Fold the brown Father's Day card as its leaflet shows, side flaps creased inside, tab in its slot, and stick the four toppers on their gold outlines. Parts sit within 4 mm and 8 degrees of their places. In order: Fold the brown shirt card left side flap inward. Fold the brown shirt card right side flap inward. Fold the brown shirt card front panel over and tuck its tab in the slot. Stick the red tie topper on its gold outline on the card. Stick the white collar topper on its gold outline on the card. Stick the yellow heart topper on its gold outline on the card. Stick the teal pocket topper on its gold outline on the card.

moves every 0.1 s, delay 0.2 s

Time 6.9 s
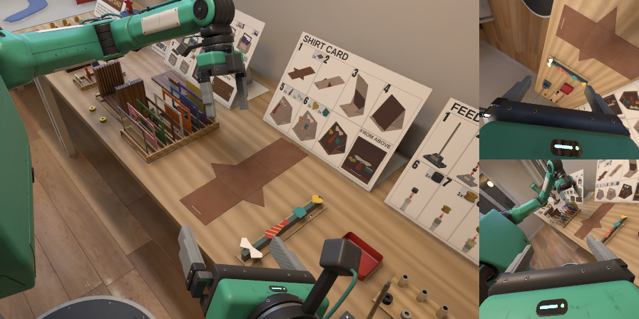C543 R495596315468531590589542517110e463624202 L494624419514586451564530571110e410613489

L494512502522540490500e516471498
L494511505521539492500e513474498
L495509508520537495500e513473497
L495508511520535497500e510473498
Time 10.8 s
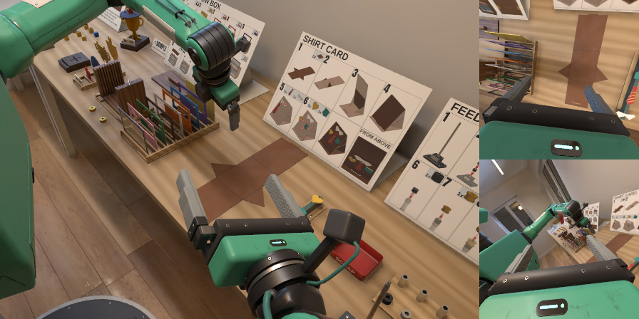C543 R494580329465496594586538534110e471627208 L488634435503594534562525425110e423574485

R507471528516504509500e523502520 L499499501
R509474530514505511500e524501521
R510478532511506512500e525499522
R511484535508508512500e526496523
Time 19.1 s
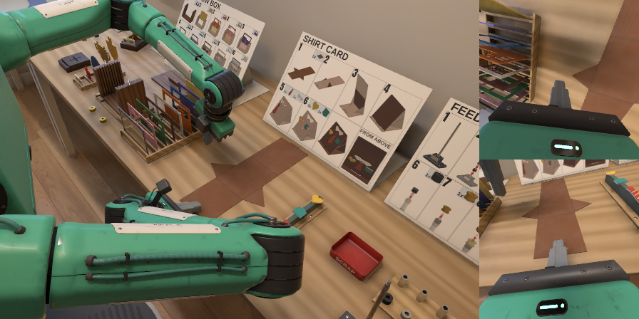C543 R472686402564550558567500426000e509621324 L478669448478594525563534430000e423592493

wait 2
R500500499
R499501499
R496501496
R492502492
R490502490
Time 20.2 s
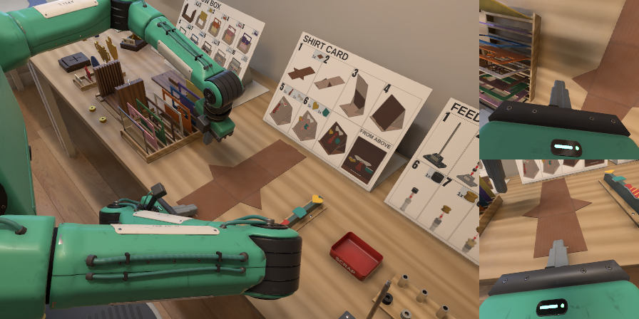C543 R468686399564549559567500426000e508623325 L478669448478594525563534430000e423592493

hold
R498499499 L496515497
R498496499498501501500 L493531494500501500500
R499492499 L492538493500501501500
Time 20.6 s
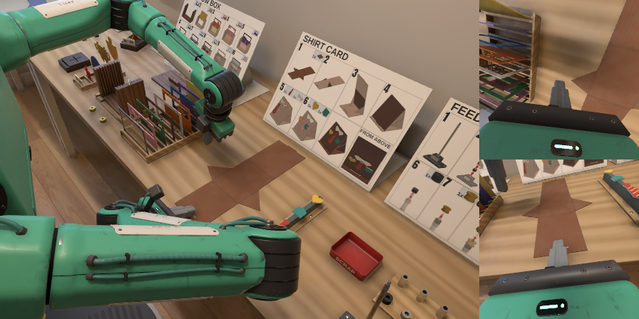C543 R468686399564549559567500426000e508623325 L478669448478594525563534430000e423592493

R499491499499501501516 L493535493
L495525496
R498498498500500501528 L497513498
R498499498 L499504499
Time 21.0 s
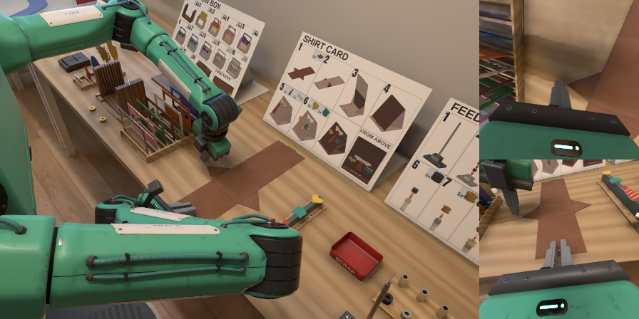C543 R468683399564551557566499425016e508622325 L475685445477594526562535429000e424601491

R497500498500500500520
R498501498
R498501498500500500519
R498500498
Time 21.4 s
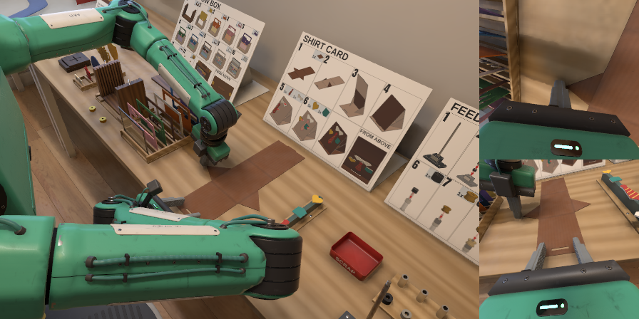C543 R467683398564552557566500425056e508622325 L475687445477594526562534430000e424603491

R497501498500500500510
R498502498
R499503499
R499504499
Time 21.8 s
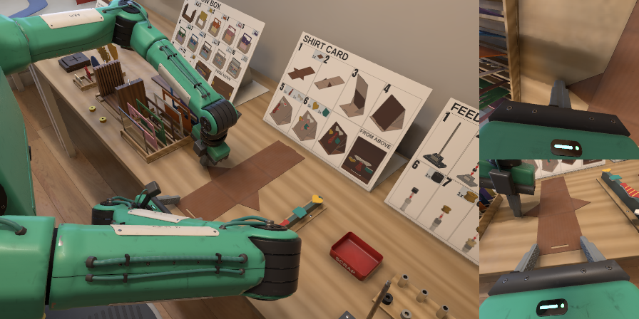C543 R466684398564552557566500425085e508623325 L475687445477594526562535430000e424603491

R499505499
hold
hold
R500504499
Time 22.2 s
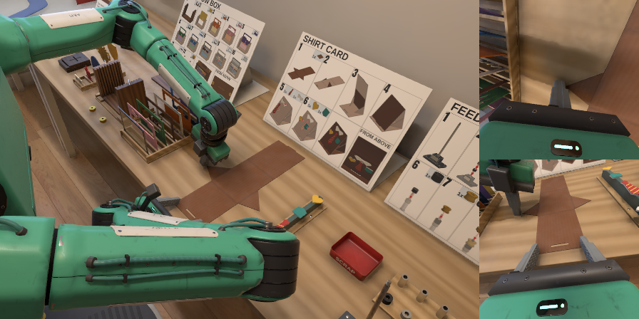C543 R466685398564551557566500425085e507624325 L475687445477594526562535430000e424603491

R500507499
R499509498
R499510498
hold
R500510498
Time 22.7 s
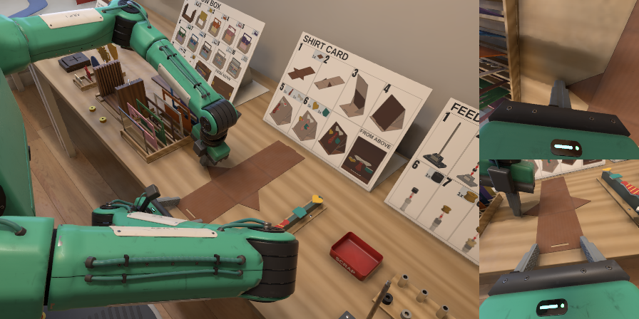C543 R466685398565550558566500425085e507624325 L475687445477594526562534430000e424603491

R500510498498500502500
hold
hold
R500511498 L501500497
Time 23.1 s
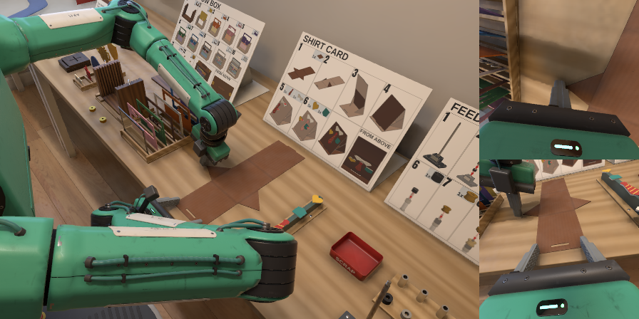C543 R466685398565549558566500425085e507625325 L475687445477594526562534430000e424603491

R500512498 L502499494e506496496
L502497494e505495497
L501495497e502497499
L501491498
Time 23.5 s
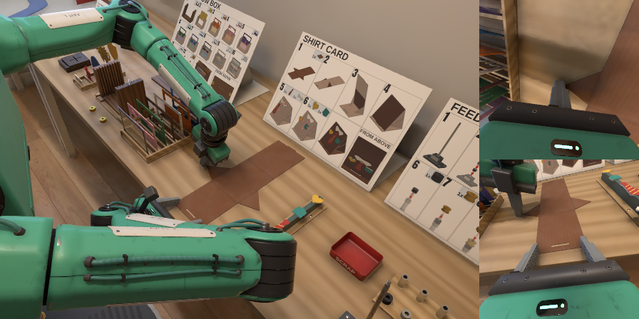C543 R466685398565548558566500425085e507625325 L475686444477594526562535430000e425602490

L502487497
L504484495
L504484495499501499500
L500492499495501496500
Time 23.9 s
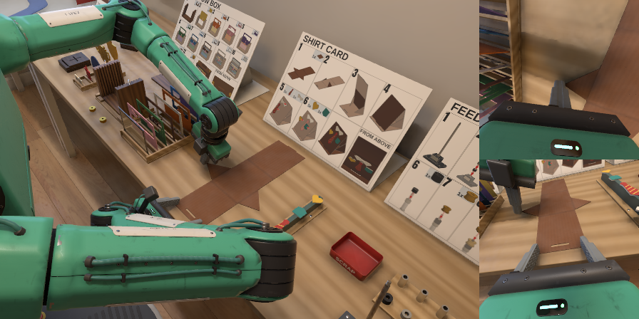C543 R466685398566548558566500425085e507625325 L475683443477594526562535430000e425600490

L495502505491500492500
L494514507489499490500
L495520506488500490500
L497516502492500494500
